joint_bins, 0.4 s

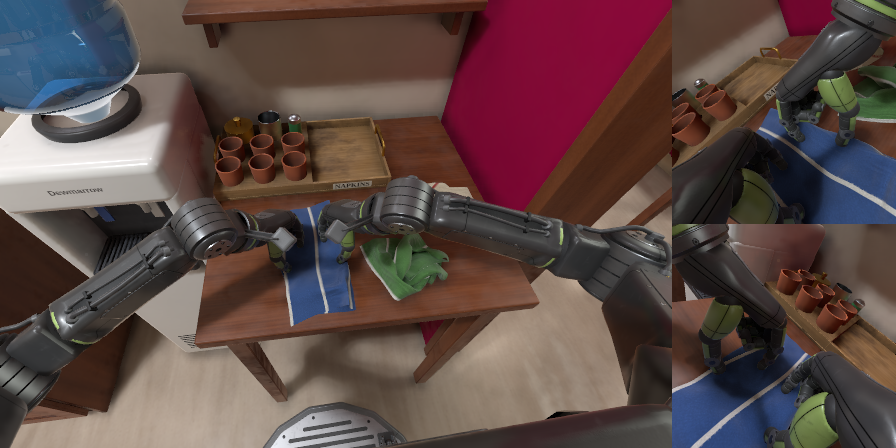R joints 51 41 -68 117 43 -63 51, 437 -52 19, -9 20 -98, 90 43 0, 27, tips 14 18 124, 15 76 125, 7 43 74, -10 40 66, -21 39 60. L joints 41 32 -56 115 39 -72 43, 433 25 18, -10 -20 -97, -90 45 0, 27, tips 15 -18 124, 15 -76 125, 6 -44 75, -10 -40 66, -21 -39 59. Torso joints 372. Base. Head -8 52. Camera 97 -11 534, 61 -9 -79, -14 -99 0

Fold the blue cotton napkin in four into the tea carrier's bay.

126 127 127 126 126 130 128 70 128 128 128 128 128 128 128 128 128 128 128 128 128 128 128 126 127 127 126 126 130 128 72 128 128 128 128 128 128 128 128 128 128 128 128 128 128 128 128 128 128 128 128 128
